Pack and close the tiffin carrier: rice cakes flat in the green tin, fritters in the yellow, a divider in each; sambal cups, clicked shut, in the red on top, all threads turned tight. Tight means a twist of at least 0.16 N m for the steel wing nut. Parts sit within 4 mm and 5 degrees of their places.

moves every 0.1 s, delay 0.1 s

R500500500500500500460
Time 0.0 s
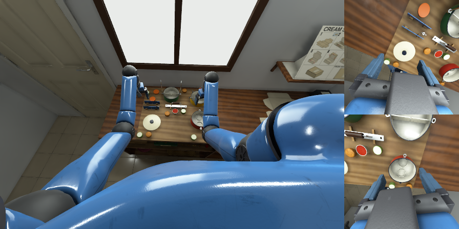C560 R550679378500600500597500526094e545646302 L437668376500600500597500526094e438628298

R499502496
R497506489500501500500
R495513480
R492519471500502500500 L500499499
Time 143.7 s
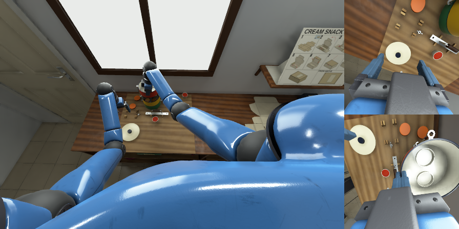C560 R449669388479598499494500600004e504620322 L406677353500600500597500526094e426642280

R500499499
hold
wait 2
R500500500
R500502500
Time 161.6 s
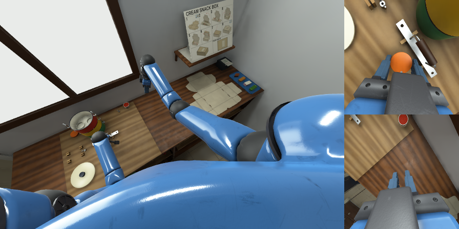C560 R448659388479598500494499600020e504619322 L370716308465593509523499597057e436655237

hold
hold
hold
L500494500
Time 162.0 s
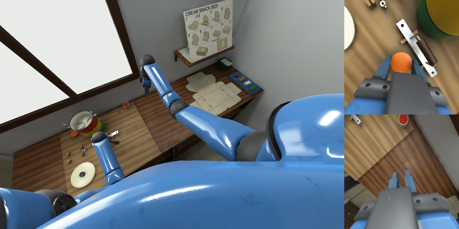C560 R448659388479598500494499600020e503619323 L370716308465593509523499597057e436655237

L498486500500499500500
L493475500500495500500
L489467500500491500500
L485458501501488501500
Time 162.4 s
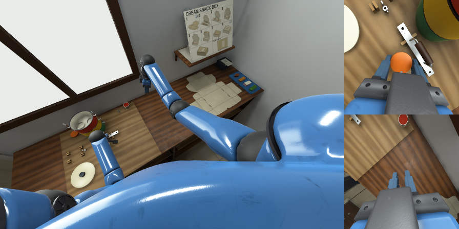C560 R448659388479598500494499600020e503619322 L368709308465593508518499598057e435655239

L482452501501486501500
L480449502501485501500
L479448502501484500500
L477450505500483500500
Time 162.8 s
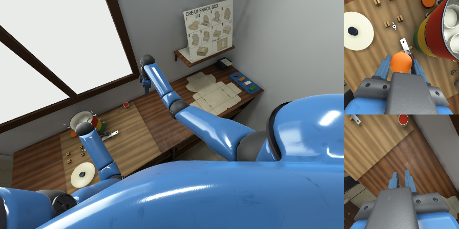C560 R448659388479598500494499600020e503619322 L360688308463593502497497600057e428654248

L474453510500482500500
L470463519500482500500
L466473527499482499500
L464485533499483498500
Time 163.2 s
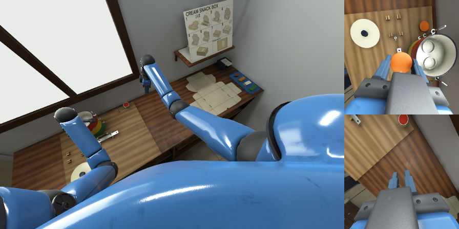C560 R448659388479598500494499600020e503619323 L350671313464593493473497596057e417649260

L465494536500485498500
L471498532500488499500
L477499526500490499500
L484499519500493499500
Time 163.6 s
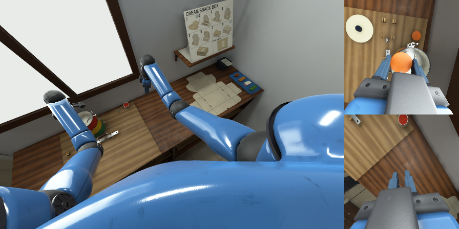C560 R448660388479598500494499600020e504619322 L334667328470594483450500587057e400631280

L490499512500495500500
L495500506
hold
hold
